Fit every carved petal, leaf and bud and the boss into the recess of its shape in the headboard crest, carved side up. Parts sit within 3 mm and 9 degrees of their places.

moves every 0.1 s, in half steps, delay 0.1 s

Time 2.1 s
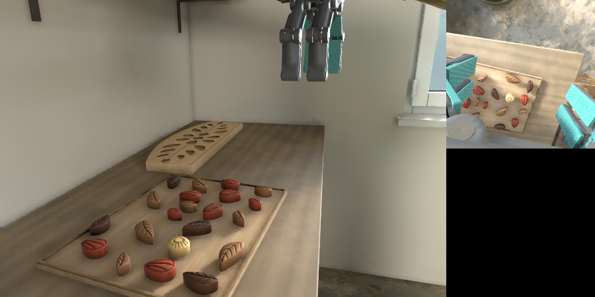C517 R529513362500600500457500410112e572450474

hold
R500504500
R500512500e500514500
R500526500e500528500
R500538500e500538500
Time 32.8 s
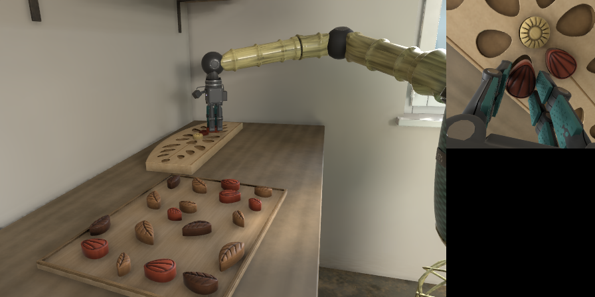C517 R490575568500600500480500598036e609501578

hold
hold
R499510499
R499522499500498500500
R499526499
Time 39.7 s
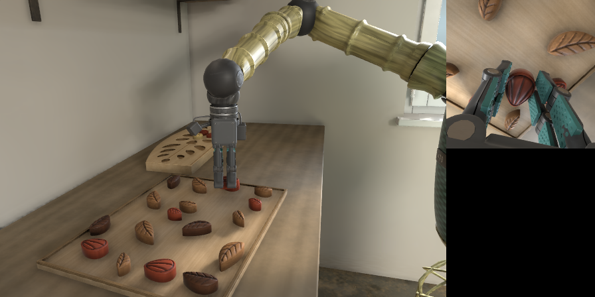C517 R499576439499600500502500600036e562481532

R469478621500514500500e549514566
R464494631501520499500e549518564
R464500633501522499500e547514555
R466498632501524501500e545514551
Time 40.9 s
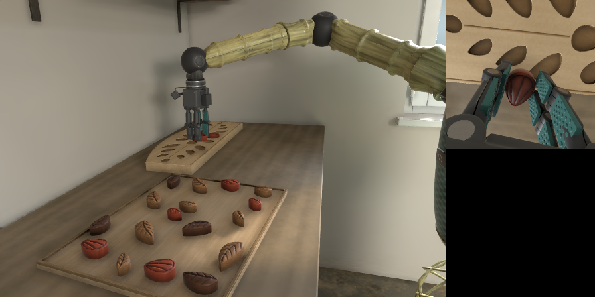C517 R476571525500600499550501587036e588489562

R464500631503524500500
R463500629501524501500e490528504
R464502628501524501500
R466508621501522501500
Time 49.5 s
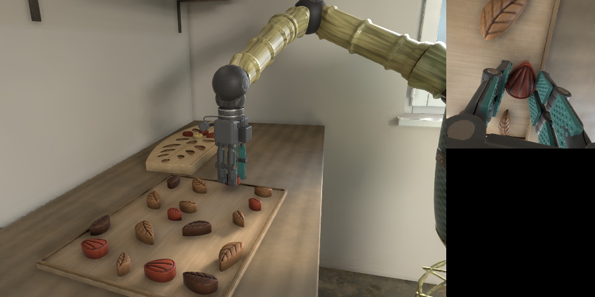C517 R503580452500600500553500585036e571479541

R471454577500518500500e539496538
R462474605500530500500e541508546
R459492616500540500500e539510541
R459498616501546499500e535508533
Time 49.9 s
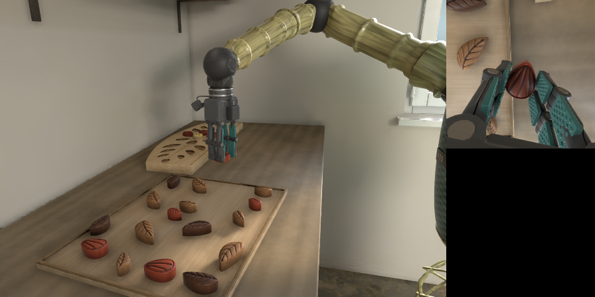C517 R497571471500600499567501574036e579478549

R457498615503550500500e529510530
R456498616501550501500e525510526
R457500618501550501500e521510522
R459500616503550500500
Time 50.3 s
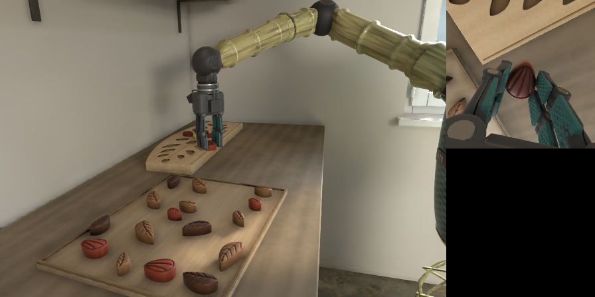C517 R487571498500600499590500544036e586480556

R457500615503550500500
R457500618501550501500
R457502618501550501500
R459504614501548501500
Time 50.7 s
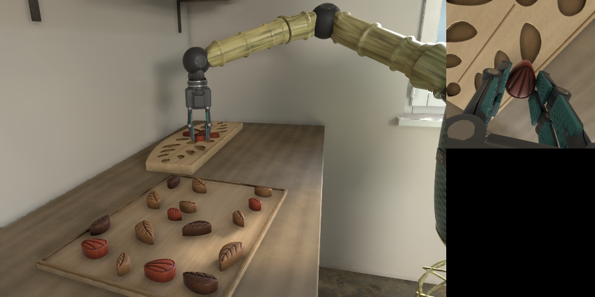C517 R478571524500600499600500507036e589483560

R461510604501546501500
R467514590503540500500
R476516562503528500500
R483514538501518501500
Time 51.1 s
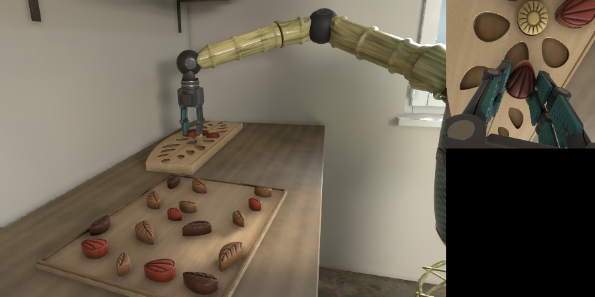C517 R471574546501600499597499475036e587487560

R493508515501508501500
R497502503
hold
hold
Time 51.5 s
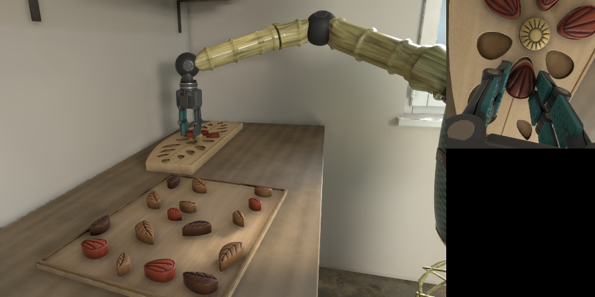C517 R469575550500600500595500469036e585489560

hold
hold
hold
R500498497
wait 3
R501510499500502500500
R501520499500504500500
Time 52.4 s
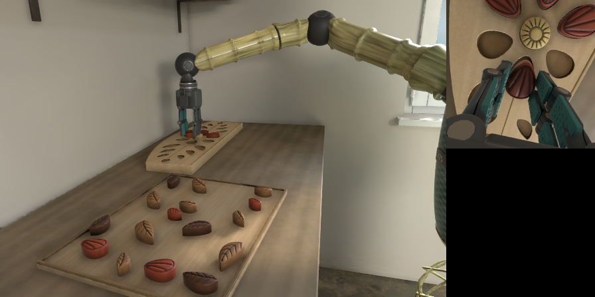C517 R469575549500600500595500469036e585489560

R501526499
R501522499
R500512500
R500504500
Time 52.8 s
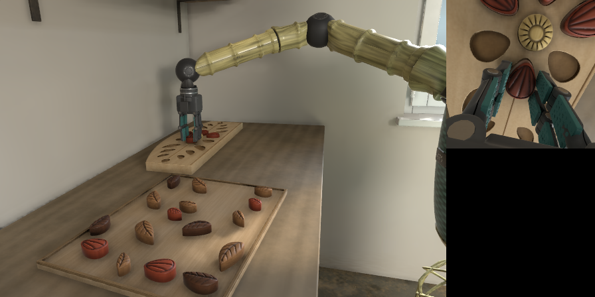C517 R469581549500600500595500468036e585490560

R499502499
R497502497
R500500494
R503500494
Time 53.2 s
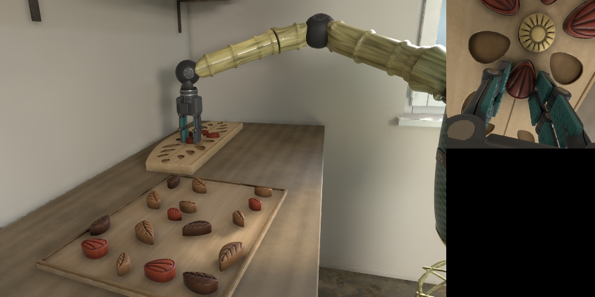C517 R469582549500600500595500468036e584491560

R501504499
R500506500
hold
hold
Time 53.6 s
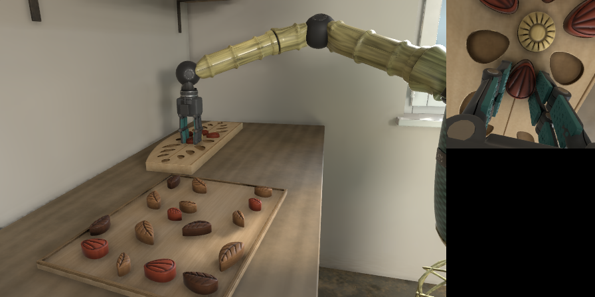C517 R469583549500600500595500468036e584491560

R500502500500500500510
R500502500500500500506
hold
hold
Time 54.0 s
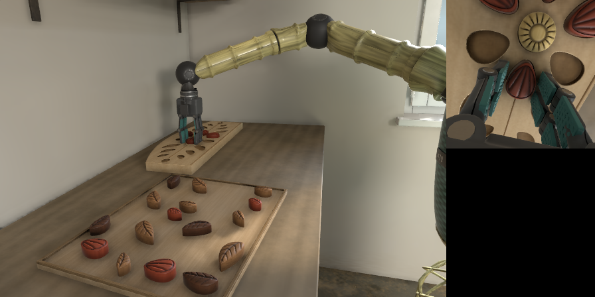C517 R469583549500600500595500468043e584491560

R501490499
R501474499
R501456480
R501446449500498500500
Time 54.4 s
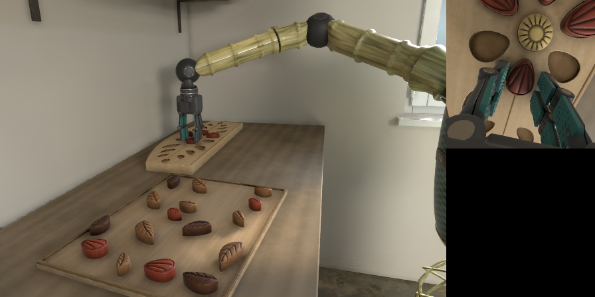C517 R469579549500600500595500468042e585490560

R502456415501492499506e495474483
R503474387501484499500
R503490373500478500500
R503496367500470500500
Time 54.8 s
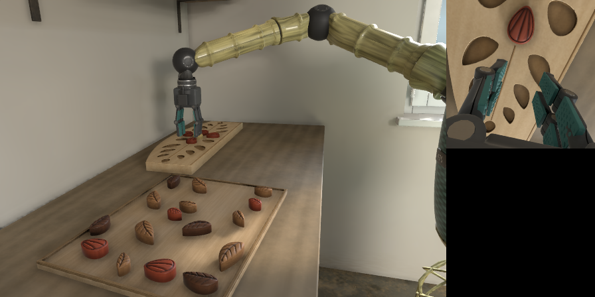C517 R469571528500600500597500476048e584484556

R505500369500464500500
R505500369499460499500
R502500368499460499500
R502500368499460499500
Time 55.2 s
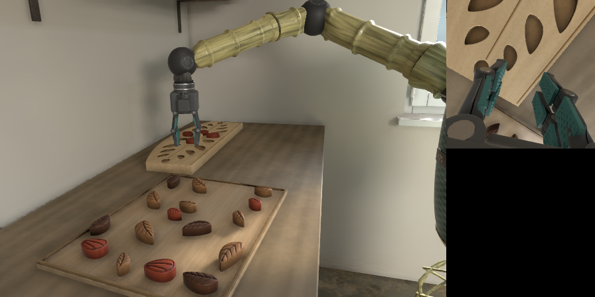C517 R470571499500600501600500504048e577480548

R505500369499458501500
R505500369499458501500e457502452
R503500370499458499500
R503502370499458499500
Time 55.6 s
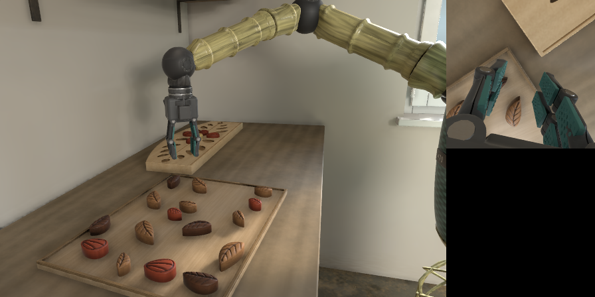C517 R471571470500600501594500535048e567479537

R505500369499458501500
R505500369499458501500
R503500370500458500500
R502500371500460500500
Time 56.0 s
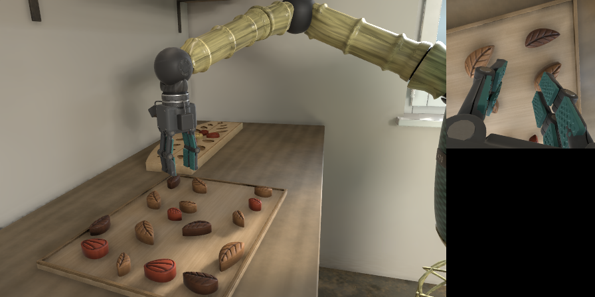C517 R472571441500600501577500564048e556479522

R503500370499460501500
R505500369497458500500
R505500369499458499500
R503500370500458500500
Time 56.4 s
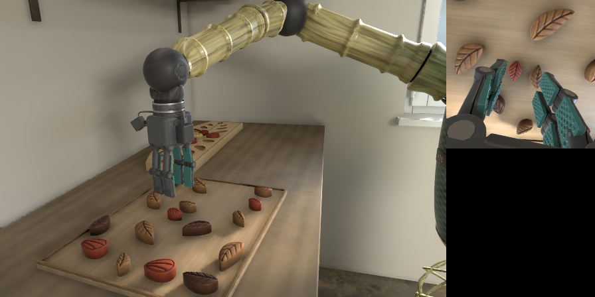C517 R472571411500600500553500585048e547481504

R505502371499460501500
R505504371499462501500
R503510378499466501500
R503524390499474501500
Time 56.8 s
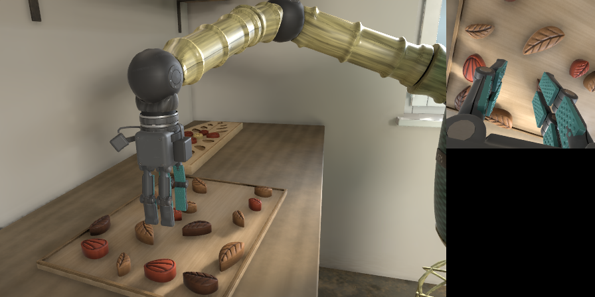C517 R473572382500600500525499597048e539486482

R502530415499482501500
R500526445499488501500
R501518472
hold
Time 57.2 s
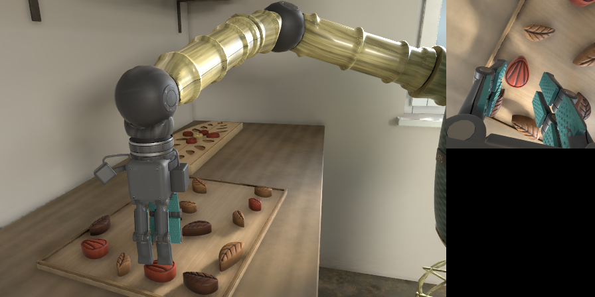C517 R473577366500600500512500599048e535492466

R500500500500500500500
hold
hold
hold
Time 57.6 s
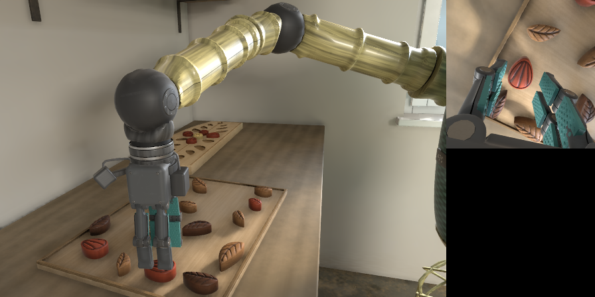C517 R473578365500600500512500599048e535492464

hold
R501500501
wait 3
R500510500500498500500
R503522500500496500500
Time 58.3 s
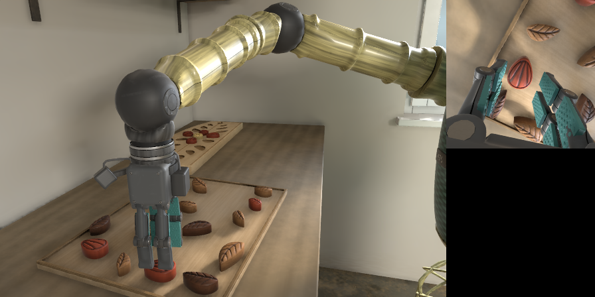C517 R474578365500600500512500599048e535492465

R501528499
R501526499
R501518499
R500512500500500500481
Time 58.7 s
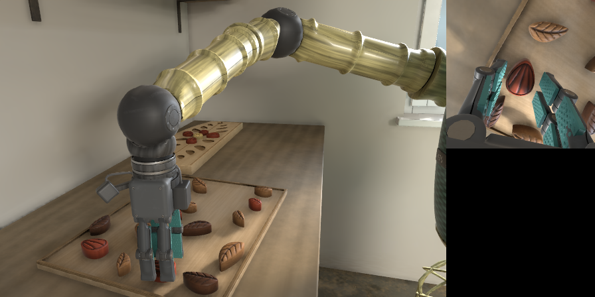C517 R474584365500600500510500599048e534495465

hold
R500502500
hold
R500496500
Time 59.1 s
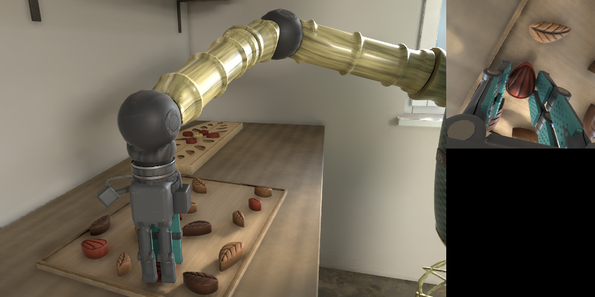C517 R474585365500600500510500599036e534496464

R500482500
R501464504500500500490
R503446530
R506438561500502500500
